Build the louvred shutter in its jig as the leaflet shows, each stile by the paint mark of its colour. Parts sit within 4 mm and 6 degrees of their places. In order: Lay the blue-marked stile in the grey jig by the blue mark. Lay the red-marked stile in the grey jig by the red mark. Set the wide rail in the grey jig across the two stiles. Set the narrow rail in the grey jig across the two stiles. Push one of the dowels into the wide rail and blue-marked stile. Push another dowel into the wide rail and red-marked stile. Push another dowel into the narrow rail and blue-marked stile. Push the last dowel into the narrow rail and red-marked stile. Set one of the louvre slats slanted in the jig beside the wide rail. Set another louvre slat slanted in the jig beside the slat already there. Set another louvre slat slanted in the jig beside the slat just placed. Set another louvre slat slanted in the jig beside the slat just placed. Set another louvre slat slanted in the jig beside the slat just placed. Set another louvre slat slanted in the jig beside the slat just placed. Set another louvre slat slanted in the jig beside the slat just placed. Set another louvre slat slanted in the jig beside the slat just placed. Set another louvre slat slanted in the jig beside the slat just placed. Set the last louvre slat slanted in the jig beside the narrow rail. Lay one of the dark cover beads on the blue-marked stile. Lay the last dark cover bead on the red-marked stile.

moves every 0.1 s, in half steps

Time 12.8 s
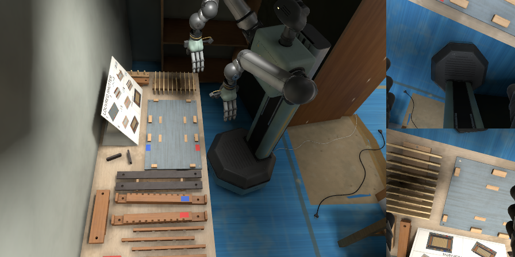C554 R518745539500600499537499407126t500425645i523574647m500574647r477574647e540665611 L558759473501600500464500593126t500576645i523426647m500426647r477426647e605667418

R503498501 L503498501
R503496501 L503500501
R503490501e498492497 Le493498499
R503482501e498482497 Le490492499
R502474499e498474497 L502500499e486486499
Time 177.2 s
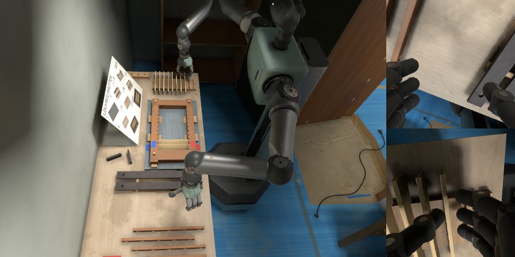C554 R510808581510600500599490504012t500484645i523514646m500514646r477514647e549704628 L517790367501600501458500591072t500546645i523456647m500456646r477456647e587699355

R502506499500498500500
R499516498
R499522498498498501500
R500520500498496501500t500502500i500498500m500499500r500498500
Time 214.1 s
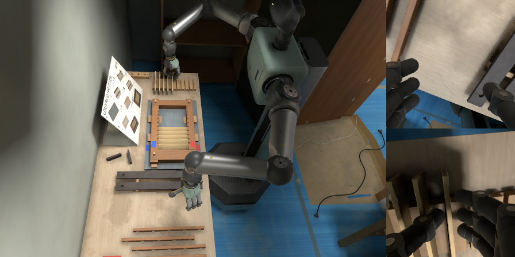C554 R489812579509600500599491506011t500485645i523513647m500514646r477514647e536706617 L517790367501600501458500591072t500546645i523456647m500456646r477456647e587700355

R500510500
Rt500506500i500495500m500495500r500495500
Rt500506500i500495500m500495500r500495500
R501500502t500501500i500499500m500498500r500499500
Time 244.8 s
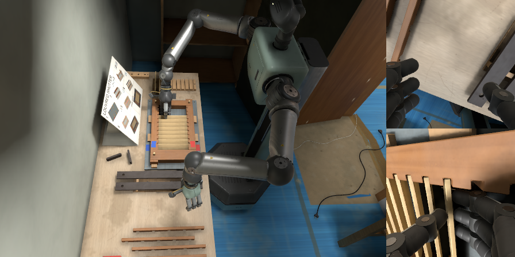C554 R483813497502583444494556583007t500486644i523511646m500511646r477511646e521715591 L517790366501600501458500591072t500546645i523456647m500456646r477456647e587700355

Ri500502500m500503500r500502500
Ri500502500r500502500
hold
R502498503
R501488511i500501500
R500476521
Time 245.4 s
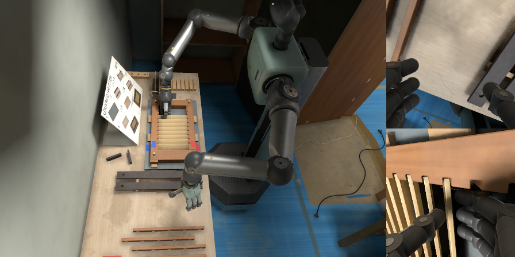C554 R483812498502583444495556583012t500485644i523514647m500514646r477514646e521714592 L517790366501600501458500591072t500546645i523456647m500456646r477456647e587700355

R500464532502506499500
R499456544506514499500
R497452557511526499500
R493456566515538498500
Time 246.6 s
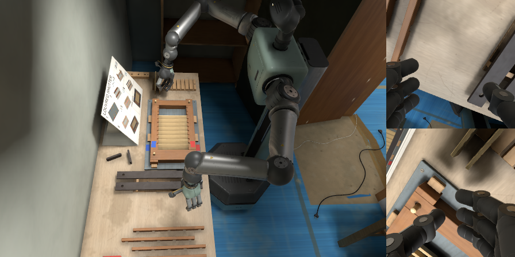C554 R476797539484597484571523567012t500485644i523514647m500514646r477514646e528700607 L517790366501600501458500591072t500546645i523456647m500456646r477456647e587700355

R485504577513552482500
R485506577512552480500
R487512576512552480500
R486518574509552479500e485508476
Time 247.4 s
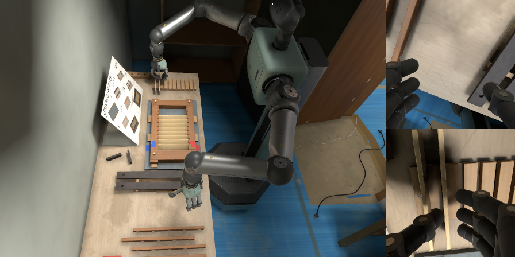C554 R470806567508600500599492507013t500484645i523514647m500514646r477514646e524704600 L517790367501600501458500591072t500546645i523456647m500456646r477456647e587699355

R501514511501508497500
R504504503
hold
hold
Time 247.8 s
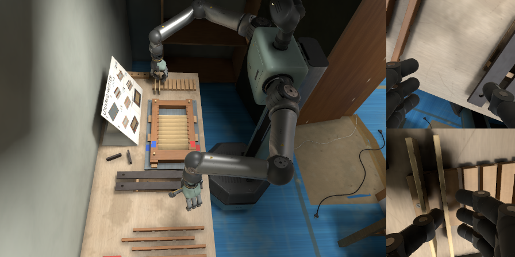C554 R471808568509600500600491504013t500484645i523514647m500514646r477514646e524705599 L517790367501600501458500591072t500546645i523456647m500456646r477456647e587699355

R501506502500498500500
R499516503500496500500
R498520501
R498520501500498500500t500503500i500498500m500499500r500499500
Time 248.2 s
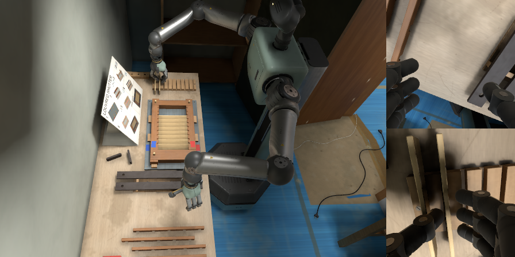C554 R470811568509600500599491505013t500484645i523514647m500514646r477514646e523707598 L517790367501600501458500591072t500546645i523456647m500456646r477456647e587699355

R499516503t500506500i500495500m500495500r500495500
R501510502
Rt500506500i500495500m500495500r500495500
Rt500506500i500495500m500495500r500495500
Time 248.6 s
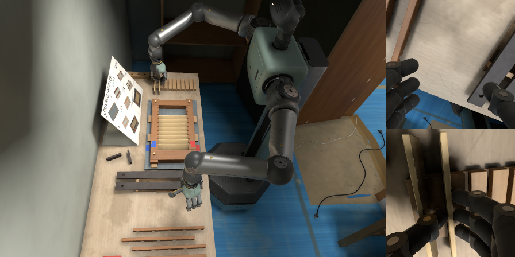C554 R469813568509600500599491506004t500488645i523510647m500510647r477510647e522708597 L517790367501600501458500591072t500546645i523456647m500456646r477456647e587699355

Rt500501500i500495500m500495500r500499500
Rt500507497i500497499m500497499r500497499
Rt500518491i500492496m500492496r500492496
Rt500528483i500487493m500488493r500487493
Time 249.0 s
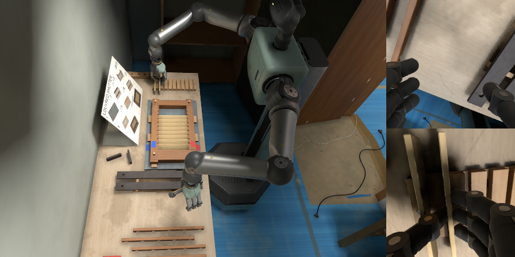C554 R469813568509600500599491506002t500489646i523509647m500509647r477509647e522708597 L517790367501600501458500591072t500546645i523456647m500456646r477456647e587699355

Rt500529482i500486493m500486493r500485493
Ri500485493m500485493r500485493
Ri500484493
hold
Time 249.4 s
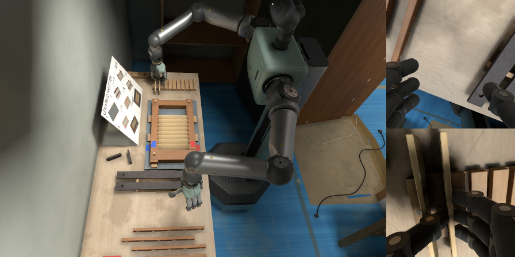C554 R469813568509600500599491506000t500491645i523508647m500508646r477508646e522708597 L517790367501600501458500591072t500546645i523456647m500456646r477456647e587699355

R503488501
R503472501
R503454501498498501500
R503442498499494503500
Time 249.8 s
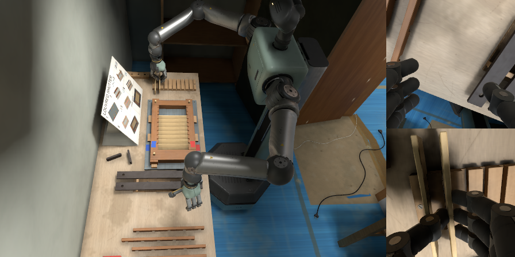C554 R470808568509600500599491507000t500491645i523508647m500508646r477508646e523706599 L517790367501600501458500591072t500546645i523456647m500456646r477456647e587699355

R507436492498486505500e508458514
R513434482498476508500e511446517
R519444469496466514500e516452521
R524456457494458517500
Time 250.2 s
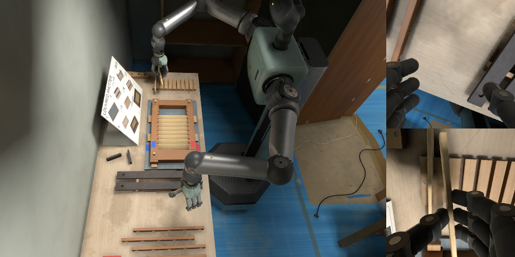C554 R471795564502600499597498523000t500491645i523508647m500508646r477508646e526695604 L517790367501600501458500591072t500546645i523456647m500456646r477456647e587699355

R527466446491452517500
R529476441490450515500
R530484440488450516500
R530488440485452515500
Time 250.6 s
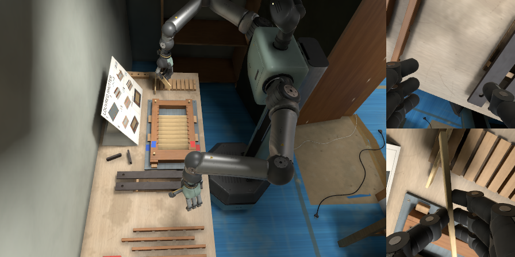C554 R477789551491599491581513557000t500491645i523508647m500508646r477508646e531692609 L517790367501600501458500591072t500546645i523456647m500456646r477456647e587699355

R530494440484452513500
R530498438484450513500
R530502438483450511500
R530506438482452508500
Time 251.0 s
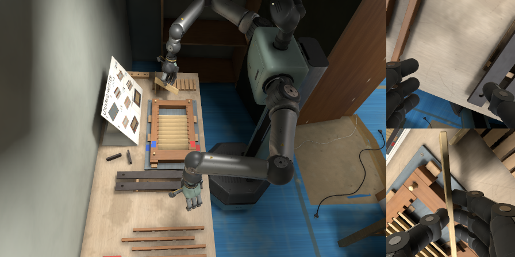C554 R483789537487596476554527580000t500491645i523508647m500508646r477508646e532694612 L517790367501600501458500591072t500546645i523456647m500456646r477456647e587699355

R529512441481452506500
R529516441481450506500
R526522444480450504500
R524530448480452502500
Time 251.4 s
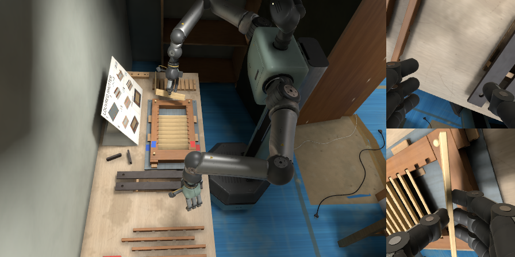C554 R489792523495591460521541589000t500491645i523508647m500508646r477508646e531699611 L517790367501600501458500591072t500546645i523456647m500456646r477456647e587699355

R520538454482458501500
R515540462484464500500
R511534471488474500500
R506526483494486501500
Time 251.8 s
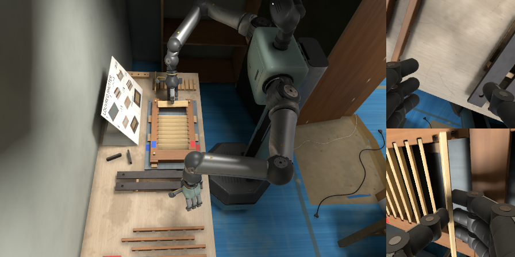C554 R492800514507586450497550586000t500491645i523508647m500508646r477508646e527705606 L517790367501600501458500591072t500546645i523456647m500456646r477456647e587699355

R505512493
R502502499
hold
hold
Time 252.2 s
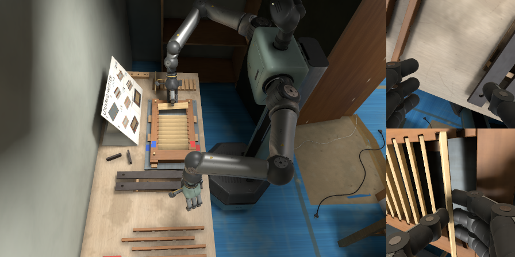C554 R493802513508586449495551586000t500491645i523508647m500508646r477508646e527706605 L517790367500600501458500591072t500546645i523456647m500456646r477456647e587699355

hold
R502502499498498501500t500527484i500484492m500484493
R503504496497498502500
R504506495
R503506496
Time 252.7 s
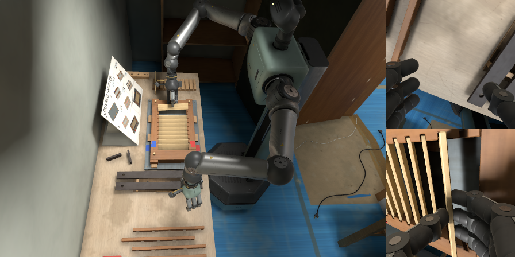C554 R493803512508585448494552585000t500491645i523508646m500508646r477508646e527707604 L517790367501600501458500591072t500546645i523456647m500456646r477456647e587699355

R500506496
R496504497
R496504497
R499502498
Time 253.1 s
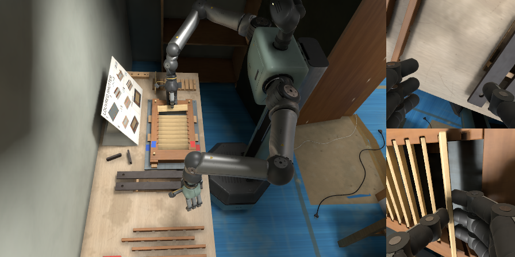C554 R492805510508585448494552585000t500491645i523508646m500508646r477508646e526708603 L517790366501600501458500591072t500546645i523456647m500456646r477456647e587699355

R501502497
R503504496499500503500
R505506497499502503500
R505508497499502503500
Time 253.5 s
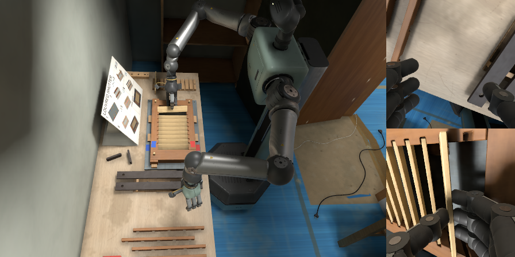C554 R492806509506585448494552585000t500491645i523508646m500508646r477508646e526709603 L517790367501600501458500591072t500546645i523456647m500456646r477456647e587699355

R506508494499502503500
R506508494500502504500
R504506495500502504500
R504506495499502503500
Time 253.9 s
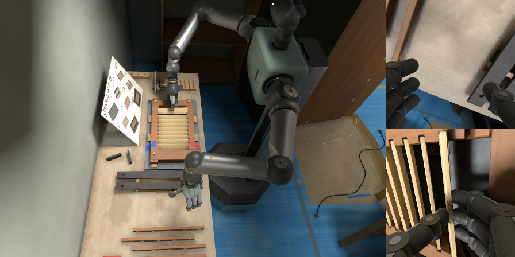C554 R493808508504585448494552585000t500491645i523508646m500508646r477508646e526710603 L517790366501600501458500591072t500546645i523456647m500456646r477456647e587699355

hold
hold
hold
Rt500516493i500491496m500491497r500491497
Rt500501500i500499500m500499500r500499500
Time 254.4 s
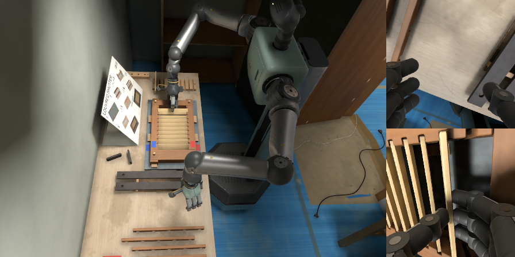C554 R493808507503585448494552585000t500490645i523509647m500509647r477509646e526711602 L517790367501600501458500591072t500546645i523456647m500456646r477456647e587699355

Rt500499500i500501500m500501500r500501500
hold
Rt500500499i500501499m500501499r500501499
Rt500500499
Rt500497499i500503499m500504499r500504499
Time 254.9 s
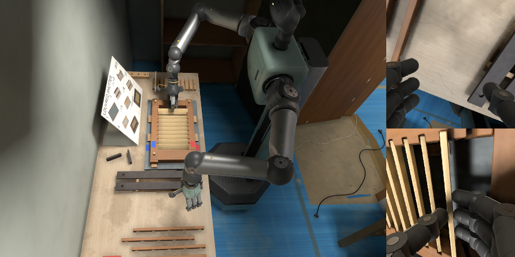C554 R493808507503585448494552585005t500488645i523511646m500511646r477511646e526711602 L517790366501600501458500591072t500546645i523456647m500456646r477456647e587699355

R501500502i500504500r500503500
Ri500503500m500503500
Rm500501501
hold
hold
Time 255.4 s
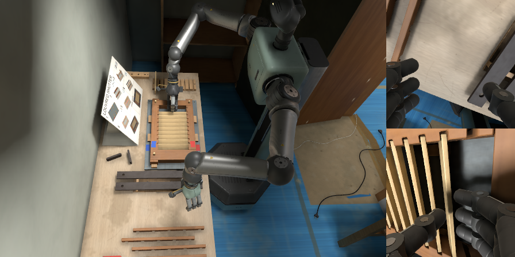C554 R493808507503585448494552585010t500486644i523513646m500513647r477513646e526711602 L517790366501600501458500591072t500546645i523456647m500456646r477456647e587699355

R501494506
R502484515i500501501
R500472525501504502500
R495462537503510501500
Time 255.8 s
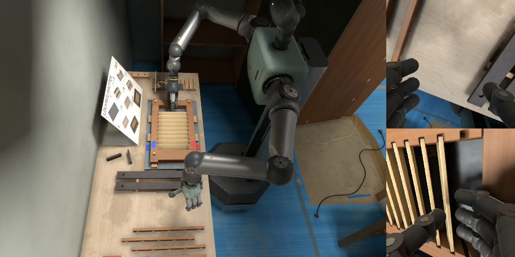C554 R492805511501586448495552586010t500486644i523514647m500513647r477513646e527709605 L517790367501600501458500591072t500546645i523456647m500456646r477456647e587699355

R490462547506520499500t500499501m500501500
R482468554512530498500r500501501e517472523
R477476558517540497500e511472517
R472486561519548497500t500499500
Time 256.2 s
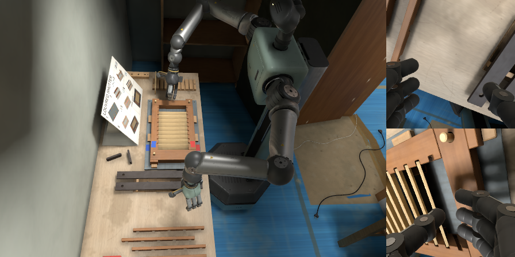C554 R488799523491590458518543588012t500484645i523514647m500514647r477514647e531703611 L517790367501600501458500591072t500546645i523456647m500456646r477456647e587700355

R470494560520550496500
R470496560521552493500
R468498561520552491500
R468502561517552490500
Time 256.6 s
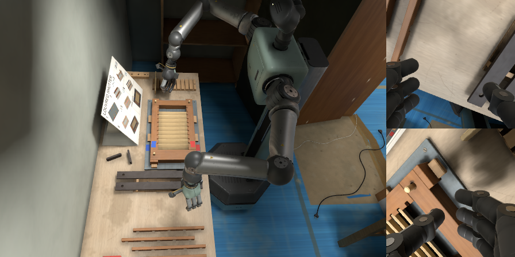C554 R480799536484596476554528579012t500484645i523514647m500514647r477514647e531701611 L517790367501600501458500591072t500546645i523456647m500456646r477456647e587700355

R470504560516552487500
R468504561516552484500
R468504561515552485500
R468506561514552483500e478496469
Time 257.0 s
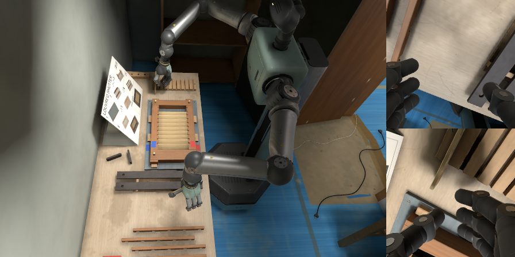C554 R473800550489599492583513554012t500484645i523514647m500514647r477514647e528700606 L517790367501600501458500591072t500546645i523456647m500456646r477456647e587700355

R468510561511552483500
R468510561510552481500
R471516559507548480500
R474520551505544484500
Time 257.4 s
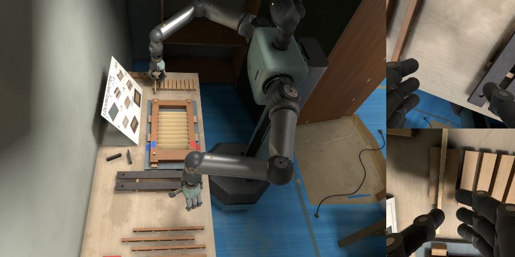C554 R466803562503600499598497520012t500484645i523514647m500514647r477514647e523702599 L517790367501600501458500591072t500546645i523456647m500456646r477456647e587699355

R481524540504536486500
R488524527502524492500
R494518515501512497500
R499508507502504499500
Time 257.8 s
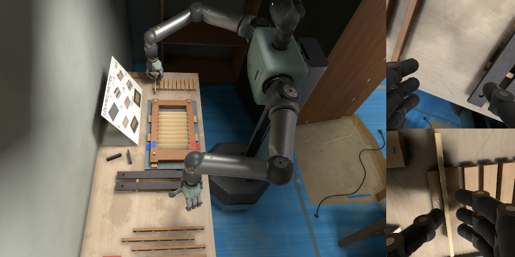C554 R464808567509600500600491504012t500484645i523514647m500514647r477514647e520706593 L517790367501600501458500591072t500546645i523456647m500456646r477456647e587699355

hold
hold
hold
hold
R501508502
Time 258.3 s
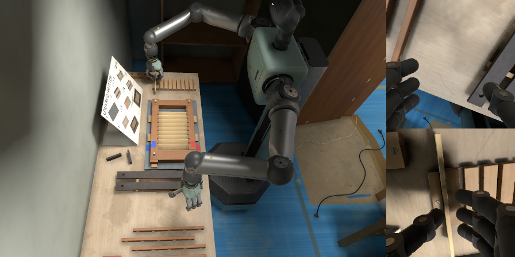C554 R463808567509600500599491504012t500484645i523514647m500514647r477514647e520707592 L517790367501600501458500591072t500546645i523456647m500456646r477456647e587699355

R501516502498498501500
R501520502
R498518501500498500500t500502500i500497500m500498500r500497500
R498514501500498500500t500505500i500494500m500495500r500494500
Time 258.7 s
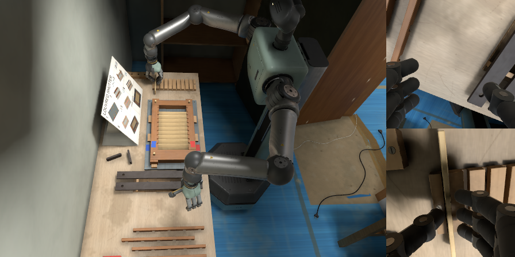C554 R463812567509600500599491506011t500484645i523513647m500513647r477513647e520709591 L517790367501600501458500591072t500546645i523456647m500456646r477456647e587699355

R501510502
Rt500505500i500494500m500494500r500494500
R503502501t500505500i500494500m500494500r500494500
R501500502t500501499i500498499m500497499r500498499
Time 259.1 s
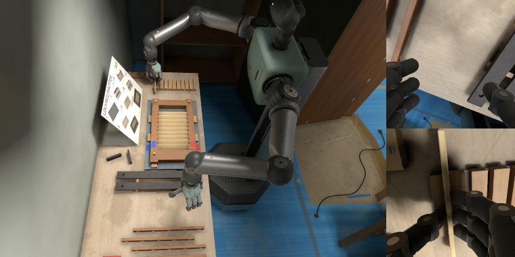C554 R463813567509600500599491506003t500488646i523508648m500508647r477508648e519710590 L517790367500600501458500591072t500546645i523456647m500456646r477456647e587699355

Rt500511495i500494497m500495498r500494497
Rt500522488i500489494m500490495r500489494
Rt500529482i500485492m500486493r500485492
Rt500528483
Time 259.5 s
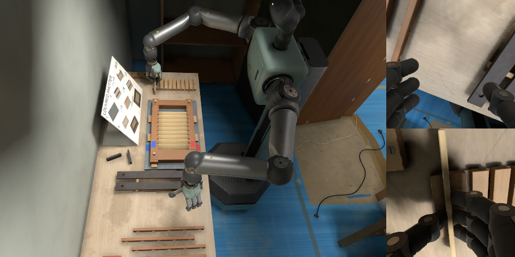C554 R463814567509600500599491506000t500490644i523507647m500507646r477507647e519710590 L517790367501600501458500591072t500546645i523456647m500456646r477456647e587699355

Ri500484493m500486493r500485493
R503496501
R503486501
R503472501
